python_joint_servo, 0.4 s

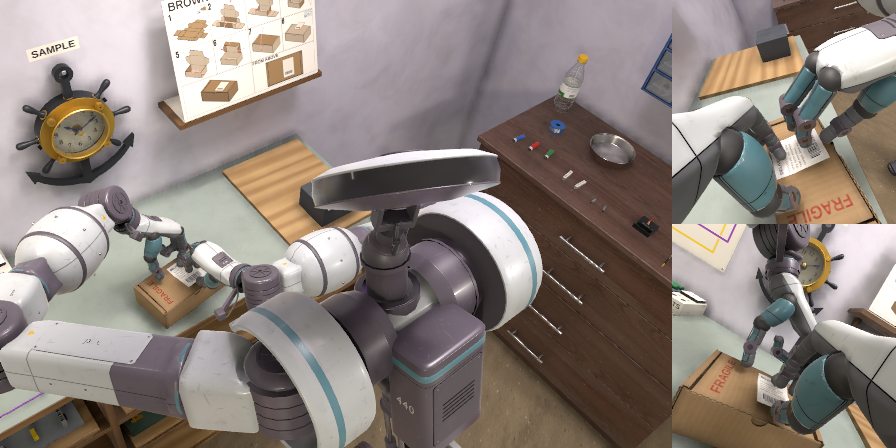R joints 59 31 -83 124 -21 -85 84, 577 58 98, 49 8 -87, 87 5 49, 17, tips 21 39 153, 30 77 154, 6 76 154. L joints 93 43 -95 92 -71 57 145, 637 98 89, -28 7 -96, -19 97 12, 25, tips 21 -26 153, 22 -88 155, 9 -55 93. Torso joints 517. Base. Camera -292 508 1367, 47 -49 -74, -63 -77 11
right.servo_j([1.031, 0.542, -1.451, 2.167, -0.361, -1.486, 1.471])
right.gripper.move(0.017)
right.move_thumb(0.021, 0.039, 0.153)
right.move_index(0.030, 0.077, 0.154)
right.move_middle(0.006, 0.076, 0.154)
left.servo_j([1.622, 0.746, -1.664, 1.606, -1.245, 0.990, 2.537])
left.gripper.move(0.025)
left.move_thumb(0.021, -0.026, 0.153)
left.move_index(0.022, -0.088, 0.155)
left.move_middle(0.009, -0.055, 0.093)
torso.move(0.517)
base.move(0.000, 0.000, 0.000)

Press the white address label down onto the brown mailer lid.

right.servo_j([1.037, 0.616, -1.472, 2.268, -0.370, -1.485, 1.470])
right.move_index(0.030, 0.076, 0.154)
left.servo_j([1.625, 0.740, -1.673, 1.604, -1.254, 0.994, 2.550])
left.gripper.move(0.033)
left.move_index(0.019, -0.104, 0.156)
